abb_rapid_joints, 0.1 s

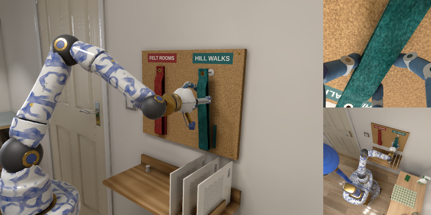R joints -6 24 -61 116 -51 -72 -38, 585 -275 406, 100 -1 -1, 1 100 -1, 47, tips 0 -32 147, 27 16 147, -27 16 146. Torso joints 517. Base. Camera -174 -738 554, 74 64 -21, 65 -76 0
MoveAbsJ [-5.8,24.3,-60.8,116.4,-51.1,-72.2,-38.0], vmax, fine, tool0;
g_MoveTo 47.5;
Set_thumb [0.0,-32.3,146.7];
Set_index [26.9,15.9,146.7];
Set_middle [-27.1,16.3,145.9];
Set_torso [516.8];
Set_base [0.0,0.0,0.0];

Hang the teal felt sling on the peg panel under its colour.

MoveAbsJ [-6.0,24.0,-61.0,116.2,-51.8,-71.5,-37.4], vmax, fine, tool0;
g_MoveTo 46.4;
Set_thumb [0.0,-31.8,146.5];
Set_index [26.5,14.9,146.1];
Set_middle [-26.6,15.1,145.9];
